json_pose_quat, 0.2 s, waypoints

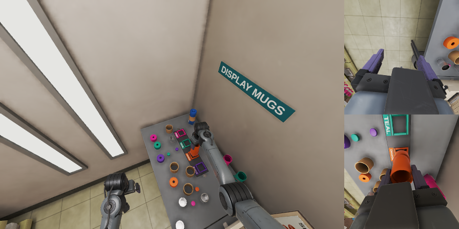R 613 -294 984, -1 0 -100, 27 -96 0, 53. L 432 167 1009, 0 0 -100, 0 -100 0, 94. Base. Head -15 48. Camera 236 -20 1798, 64 -17 -75, -25 -97 0
{"right": {"position": [0.613, -0.294, 0.984], "rotation": [0.000, 0.991, 0.136, -0.003], "gripper": 0.053}, "left": {"position": [0.432, 0.167, 1.009], "rotation": [0.000, -1.000, 0.000, 0.000], "gripper": 0.094}, "base": [0.000, 0.000, 0.000], "head": [-0.257, 0.841]}

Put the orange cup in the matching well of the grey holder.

{"right": {"position": [0.613, -0.294, 0.968], "rotation": [0.001, 0.990, 0.141, 0.000], "gripper": 0.049}, "left": {"position": [0.432, 0.167, 1.010]}, "base": [0.000, 0.000, -0.001]}
